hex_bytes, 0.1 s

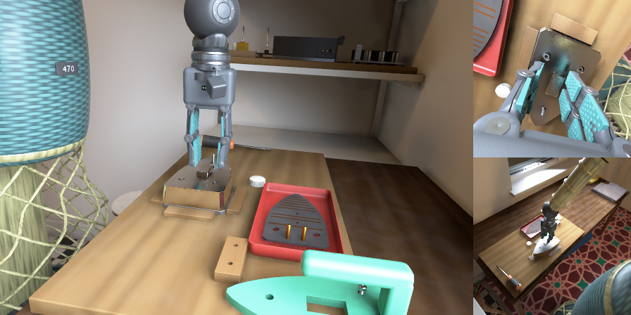R -40 177 559, 1 100 0, -100 1 10, 36. Camera 280, 2 31 95, 100 -5 0

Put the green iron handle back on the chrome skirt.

8DF7887E27F47FF6C0932
